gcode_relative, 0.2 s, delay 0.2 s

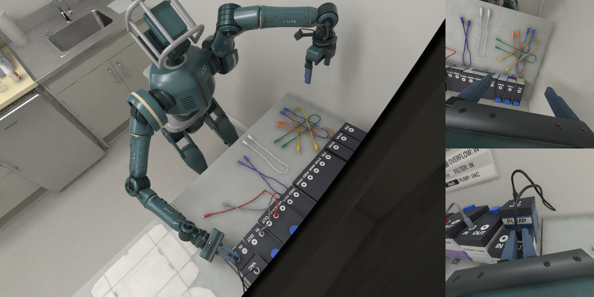R 641 -356 77, 94 30 -18, 30 -95 0, 11. L 476 324 372, 0 0 -100, 0 100 0, 110. Base. Camera 842 -365 1039, -50 27 -82, 69 70 -19

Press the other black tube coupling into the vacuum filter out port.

T1 G91 G1 X0.6 Y0.1 Z3.5 A0.0 B-0.2 C-0.1 S0.3
